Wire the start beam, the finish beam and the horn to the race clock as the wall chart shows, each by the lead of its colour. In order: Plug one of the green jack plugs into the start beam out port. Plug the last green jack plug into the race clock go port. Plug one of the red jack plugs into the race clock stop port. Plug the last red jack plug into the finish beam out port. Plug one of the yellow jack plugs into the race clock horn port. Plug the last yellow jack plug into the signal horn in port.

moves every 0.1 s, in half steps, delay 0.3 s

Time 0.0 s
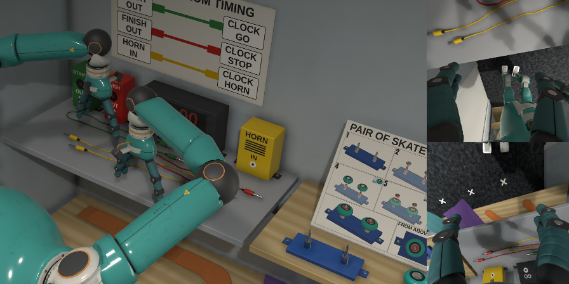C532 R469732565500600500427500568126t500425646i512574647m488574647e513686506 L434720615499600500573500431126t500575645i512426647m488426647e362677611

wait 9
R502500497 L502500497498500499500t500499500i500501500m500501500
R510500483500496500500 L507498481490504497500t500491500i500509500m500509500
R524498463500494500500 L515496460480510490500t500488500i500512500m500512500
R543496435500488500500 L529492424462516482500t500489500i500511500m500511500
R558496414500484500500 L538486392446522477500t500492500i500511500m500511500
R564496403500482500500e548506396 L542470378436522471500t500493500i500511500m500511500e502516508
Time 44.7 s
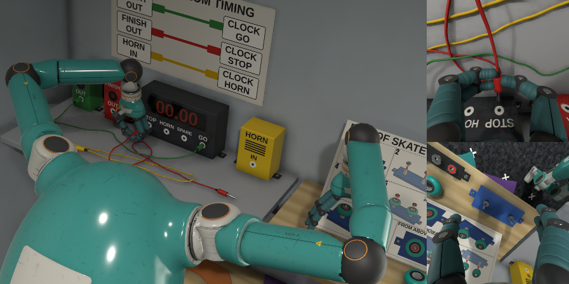C532 R590728533500600500400500490126t500425646i512574647m488574647e581694463 L454757658503600505419500558005t500512628i512491629m488489630e380700634

L512500523
L510500518
L510500515
hold
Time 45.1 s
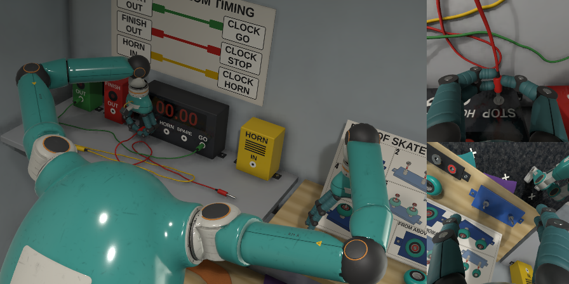C532 R591728533500600500400500490126t500425646i512574647m488574647e581694463 L458757665503600505418500557005t500512628i512490629m488489630e386702637

hold
hold
hold
L505500508
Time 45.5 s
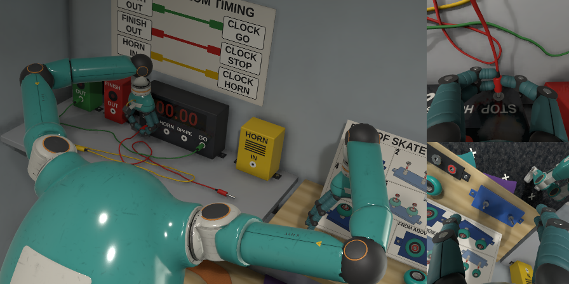C532 R591728533500600500400500490126t500425646i512574647m488574647e581694463 L460757667503600505418500557005t500512628i512490629m488489630e388702638

L510500515
L512500519
L513498522
L515498525
L515500523
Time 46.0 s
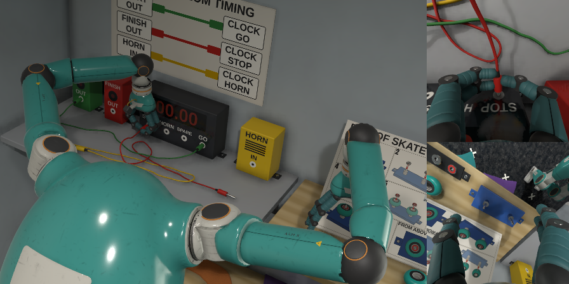C532 R590728533500600500400500490126t500425646i512574647m488574647e581694463 L460757668503600505418499557005t500512628i512490629m488489630e389703638

hold
hold
hold
L502498504
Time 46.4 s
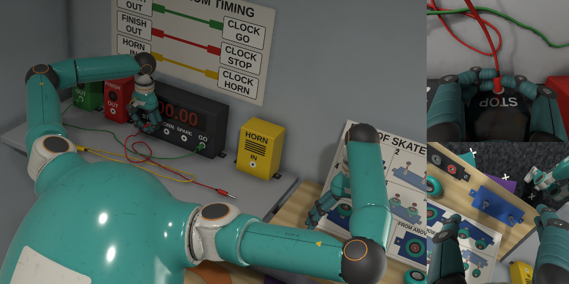C532 R590728532500600500400500490126t500425646i512574647m488574647e581694463 L462757671502600505418499557005t500512628i512490629m488489630e392703639

L499498495
L499500495e493492496
L499500495
hold
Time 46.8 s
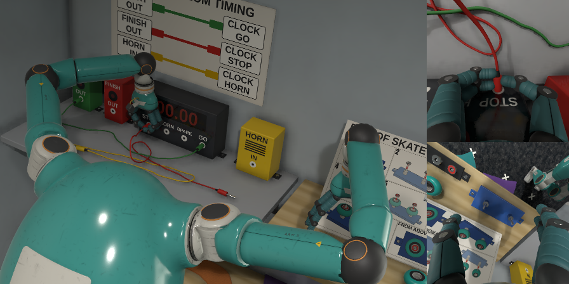C532 R590728532500600500400500490126t500425646i512574647m488574647e581694463 L462757671503600505418499557005t500512628i512491629m488489630e391703639

hold
hold
hold
L499500497m500516491
L501498498t500489493i500508496m500510494
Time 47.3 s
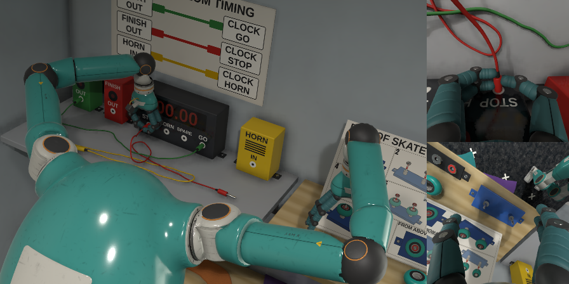C532 R591728533500600500400500490126t500425646i512574647m488574647e581695463 L462757671503600505418500557005t500512628i512491629m488489630e391702639

Lt500500498i500497500m500499498
L498496496t500509502i500489502m500490500
L495486492t500511502i500487501m500489500
L492474486t500510502m500490501
L482458468500504500500t500505500i500495500m500496500
L477448449500508500500t500501499i500499500m500499500
L492454423500524500500
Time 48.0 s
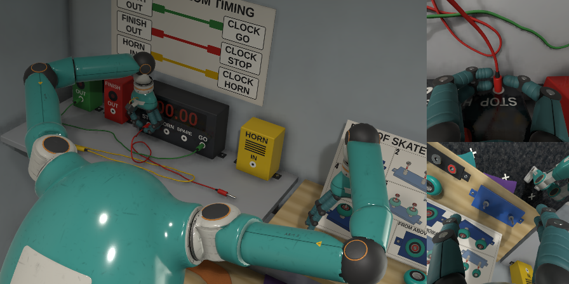C532 R591728533500600500400500490126t500425646i512574647m488574647e581695463 L461755669503600505418500557024t500521630i512480630m488480630e390701638

L518470406500540500500
L556486410499552502500e532488509
L585498420499560502500e568492522
L599502424499562502500e585496525
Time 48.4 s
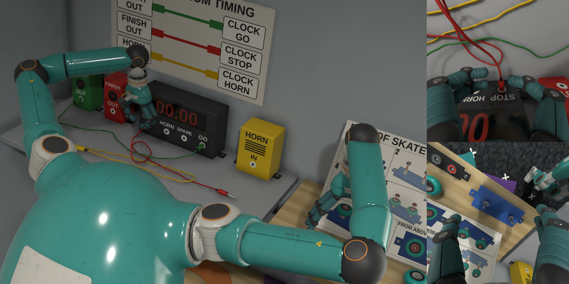C532 R590728533500600500400500490126t500425646i512574647m488574647e581695463 L458746659504600505423500564029t500524629i512478630m488478631e385698635

L599502424498562499500
L598502425498560499500
L597504427500560500500
L599502426500562500500e609498500
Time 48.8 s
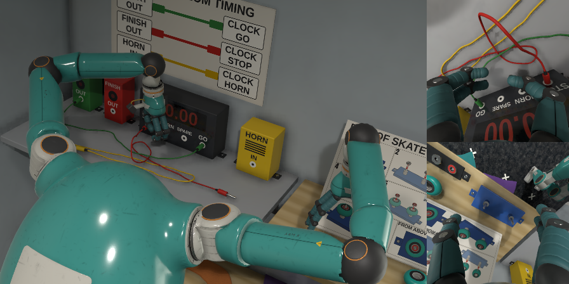C532 R591728533500600500400500490126t500425646i512574647m488574647e581694463 L474744641505600503457499590029t500524629i512478630m488478631e397696639

L598502425500562500500
L595504426501560498500
L591510429499560497500
L581526439498558499500
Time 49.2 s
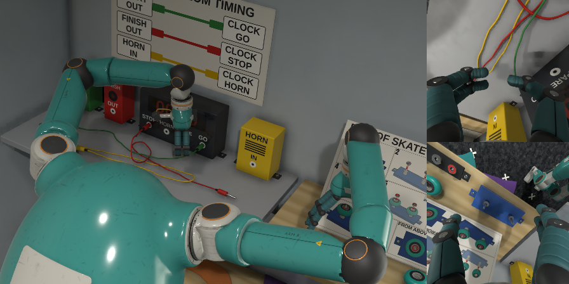C532 R591728533500600500400500490126t500425646i512574647m488574647e581694463 L495745624506600500502500600029t500524629i512478630m488478631e420697641

L565544453500552500500e571522479
L542544469501538498500
L522532483501524498500
L510518492
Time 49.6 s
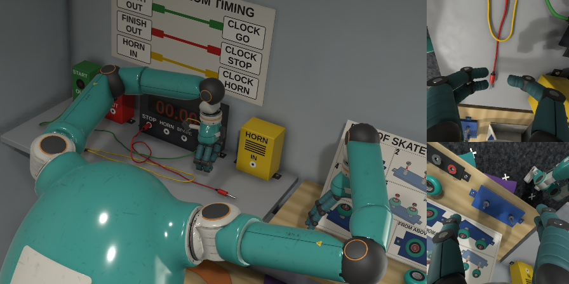C532 R591728533500600500400500490126t500425646i512574647m488574647e581694463 L515748609505600497545500589029t500524629i512478630m488478631e443700637

L503506499498502499500
hold
hold
L502520497500488500500t500499500
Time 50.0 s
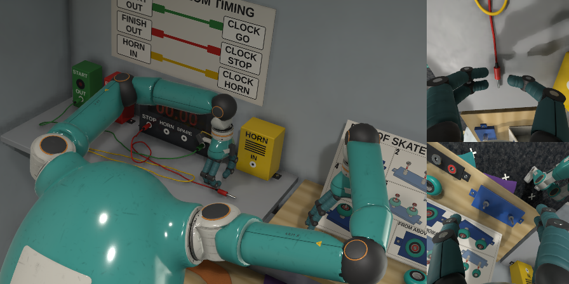C532 R591728533500600500400500490126t500425646i512574647m488574647e581694463 L521755604505600497563500578029t500524629i512478630m488478631e450703635

L504540493502478501500t500496499i500502499m500502499
L503546495502484501500t500498500i500502500m500502500
L501540498500492500500t500496499i500503499m500503499
L500530500t500494497i500505498m500505498
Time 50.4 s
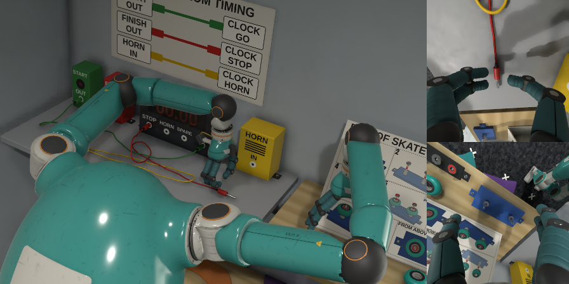C532 R591728533500600500400500490126t500425646i512574647m488574647e581694463 L521756604505600496560500580028t500523629i512478630m488478631e450704635

L500518500t500501500i500500501m500500501
L500508500m500499501
hold
Lt500502501i500497503
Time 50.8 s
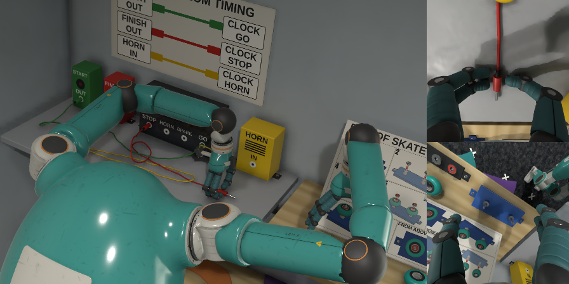C532 R591728533500600500400500490126t500425646i512574647m488574647e581694463 L522765604505600497553500585021t500519628i512481629m488481629e451709635

Lt500501502i500496504m500498502
Lt500497502i500501503m500503501
Lt500495501i500503502m500504501
L500508500m500505500
Lt500496500i500504501m500505500
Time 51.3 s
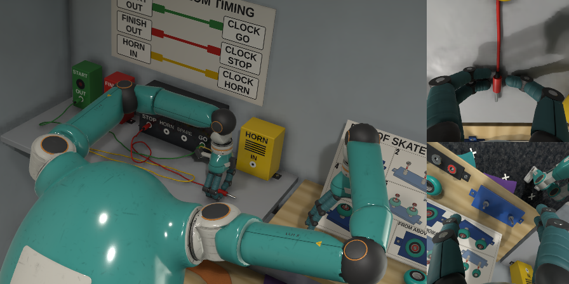C532 R591728533500600500400500490126t500425646i512574647m488574647e581694463 L522765604505600497553500585022t500521628i512482629m488481630e451709635

Li500504501m500505500
Lt500497500m500505500
Lt500502500i500503501m500499500
Li500503501
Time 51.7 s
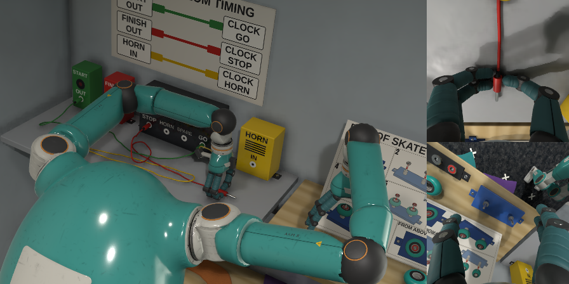C532 R590728533500600500400500490126t500425646i512574647m488574647e581694463 L522765603505600497553500585013t500516629i512485629m488486630e451709635

Li500501501
Lt500494498i500502500m500506498
Lt500487494i500506497m500512495
Lt500482489i500511494m500515492
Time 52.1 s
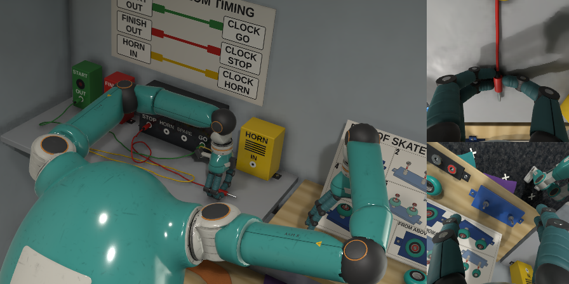C532 R590728533500600500400500490126t500425646i512574647m488574647e581694463 L522765603505600497553500585011t500516629i512489629m488487630e451709635

Lt500484490i500512494m500514492
hold
hold
L499494502m500515492
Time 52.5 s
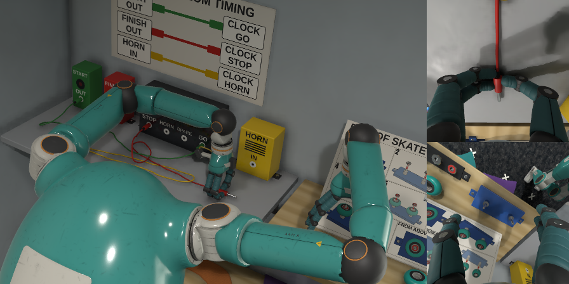C532 R591728533500600500400500490126t500425646i512574647m488574647e581694463 L522765603505600497553500585006t500513628i512490628m488489630e451709635

L498478503500498500500
L491446507500492500500
L478424513500482500500e476452505
L450426529500470500500e445452514
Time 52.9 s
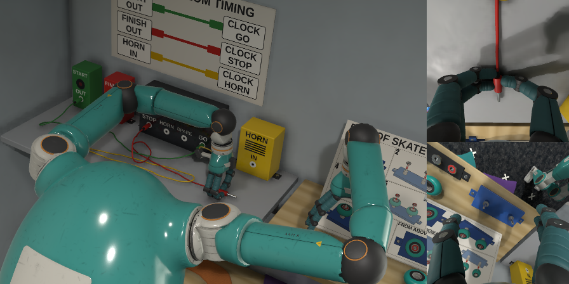C532 R591728533500600500400500490126t500425646i512574647m488574647e581694463 L522764604505600497553500585006t500512628i512490629m488489630e451708635

L423444547500462500500e418468524
L405472558500460500500e398484528
L400492562500462500500e389490522
L398500563499462502500
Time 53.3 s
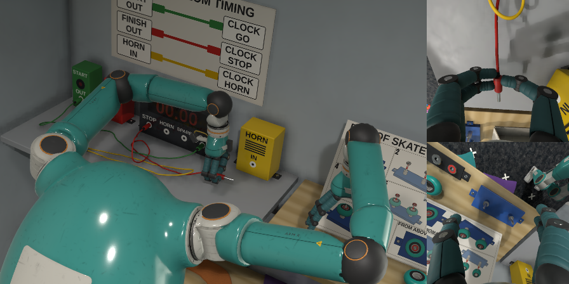C532 R591728533500600500400500490126t500425646i512574647m488574647e581694463 L517752607506600498541499591006t500512628i512490629m488489630e445701636

L398500563499462502500
L397500564499462502500
L398500563499462502500
L398500563499462502500e391498480
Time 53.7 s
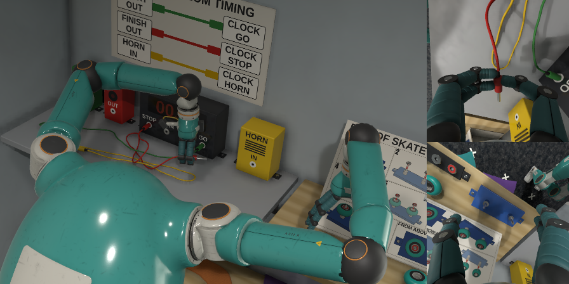C532 R591728533500600500400500490126t500425646i512574647m488574647e581694463 L495748620506600500513499599006t500512628i512490629m488489630e421698641

L399500564500464500500e395494470
L398500563500462500500e403494463
L397500564499462502500e408496459
L398500563501462503500e419494456
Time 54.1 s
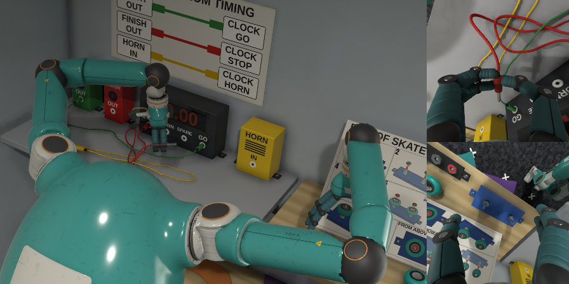C532 R591728533500600500400500490126t500425646i512574647m488574647e581694463 L470748635506600501481500598006t500512628i512490629m488489630e390699637

L398500563502462501500
L398500563500462500500
L398502565499462502500
L403512566499462502500
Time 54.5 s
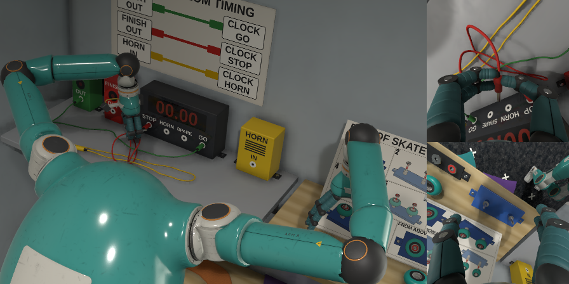C532 R591728533500600500400500490126t500425646i512574647m488574647e581694463 L450748647505600502457500590006t500512628i512490629m488489630e375698630

L411522568502460501500
L443538564502466501500
L479548559502474501500
L502534543
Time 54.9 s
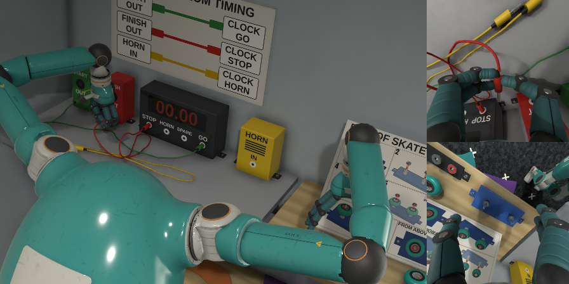C532 R591728533500600500400500490126t500425646i512574647m488574647e581694463 L429749661504600503433501574006t500512628i512490629m488489630e363698621

L509512524502496501500
L507500509
hold
hold
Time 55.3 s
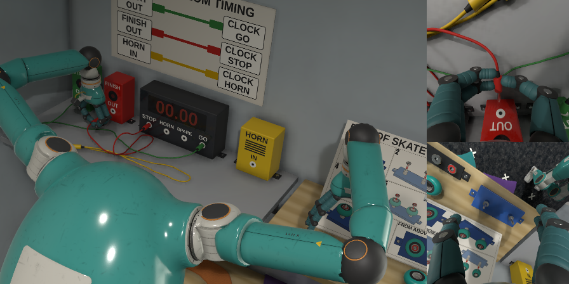C532 R591728533500600500400500490126t500425646i512574647m488574647e581694463 L422757674503600504420500560006t500512628i512490629m488489630e364700623

hold
L508498514500498500500
L517498526
L521500531500496500500
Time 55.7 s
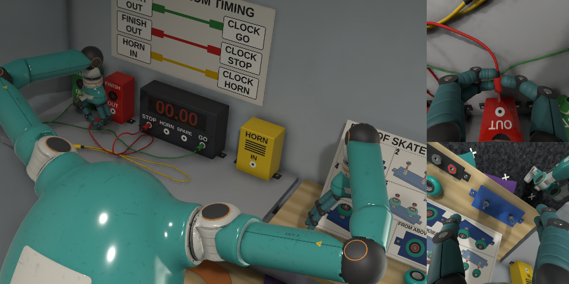C532 R591728533500600500400500490126t500425646i512574647m488574647e581694463 L422757675503600505419499559006t500512628i512490629m488489630e364700623

L519500530
L517500526501498498500e521500515
L513500522
L510500518
